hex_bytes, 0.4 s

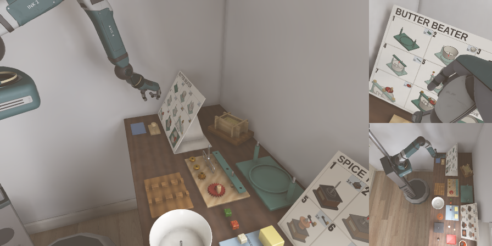R -174 474 1083, -11 91 41, 97 0 25, 28, tips 15 17 124, 15 76 125, 6 44 74. Base. Camera 1456, -1 50 87, 100 2 0

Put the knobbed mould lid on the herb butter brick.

5FA805B487E781081DB72800800800800800800800800800800800800
